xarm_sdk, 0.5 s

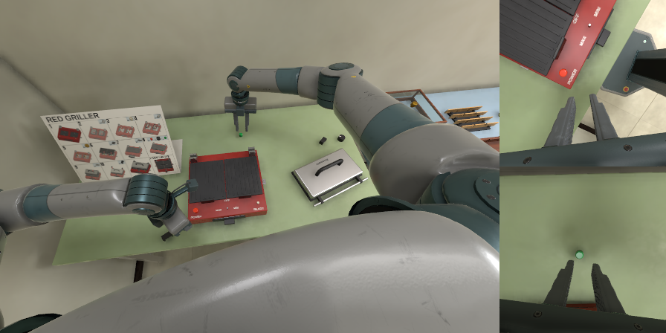R 700 -178 71, -1 0 -100, -35 -94 0, 33. L 322 134 146, 0 0 -100, -91 -42 0, 27. Base. Camera 120 -20 780, 46 -16 -87, -32 -95 0
right.set_servo_cartesian([700.0, -178.0, 71.2, 179.8, 0.7, -20.6])
right.set_gripper_position(221)
left.set_servo_cartesian([322.3, 134.2, 145.5, -179.9, 0.1, -65.0])
left.set_gripper_position(178)
base.move(0.0, 0.0, 0.0)

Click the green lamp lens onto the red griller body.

right.set_servo_cartesian([714.2, -171.9, 54.6, 179.8, -0.3, -22.1])
left.set_servo_cartesian([322.2, 134.3, 145.5, -179.9, 0.1, -65.0])
